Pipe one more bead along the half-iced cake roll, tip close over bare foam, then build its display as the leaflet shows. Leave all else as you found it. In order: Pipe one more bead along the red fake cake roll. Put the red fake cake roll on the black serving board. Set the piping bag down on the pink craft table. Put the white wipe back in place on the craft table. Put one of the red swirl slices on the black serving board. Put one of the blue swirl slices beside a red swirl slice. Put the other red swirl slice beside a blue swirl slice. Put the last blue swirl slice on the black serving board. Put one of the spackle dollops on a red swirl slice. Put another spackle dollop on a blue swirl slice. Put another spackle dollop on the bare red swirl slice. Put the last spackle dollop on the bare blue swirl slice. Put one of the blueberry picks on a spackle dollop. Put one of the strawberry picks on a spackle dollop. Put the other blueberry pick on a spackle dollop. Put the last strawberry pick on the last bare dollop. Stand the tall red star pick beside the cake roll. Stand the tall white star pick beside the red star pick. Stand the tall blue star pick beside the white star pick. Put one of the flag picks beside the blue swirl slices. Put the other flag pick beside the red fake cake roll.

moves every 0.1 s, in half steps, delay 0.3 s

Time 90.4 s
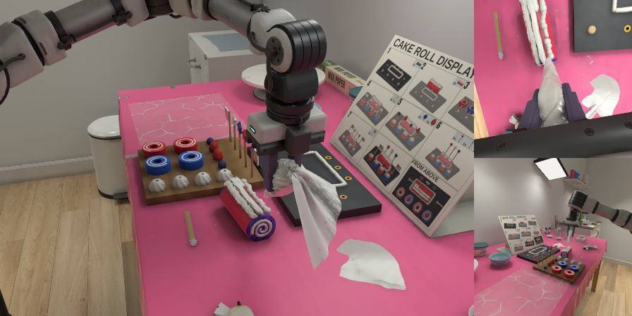C528 R516599410493599515591500541029e467529473

R472538493535486519500
R477542496533486520500
R480542497533488520500e532538431
R485542499531488521500e526524425
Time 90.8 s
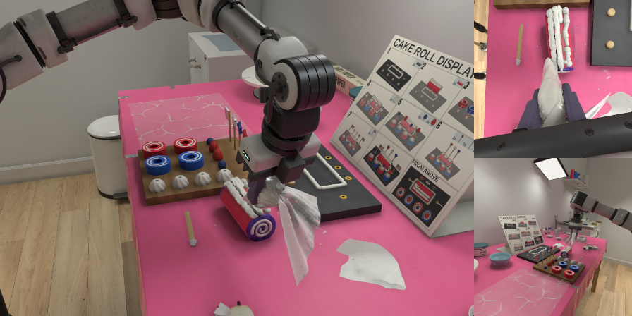C528 R509603408479591537587500549029e473529460

R487540500531488521500e521522424
R492532501525490516500
R494522500517492513500
R498512501
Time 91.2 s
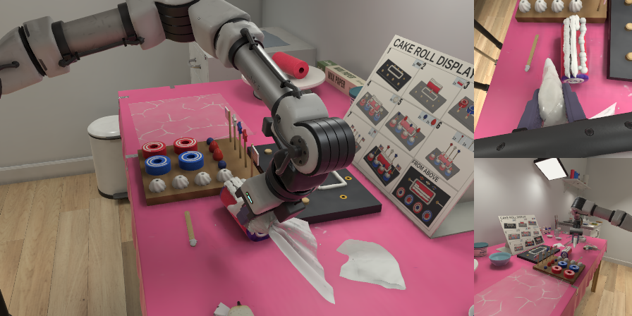C528 R505612407462576554582500557029e480536446

hold
hold
hold
R500518500
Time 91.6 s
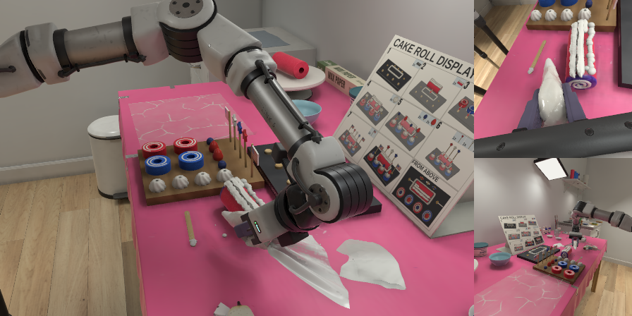C528 R504617407452564560578500562029e483541438

R500536500
R500548500
R501546502e505524490
R498538501
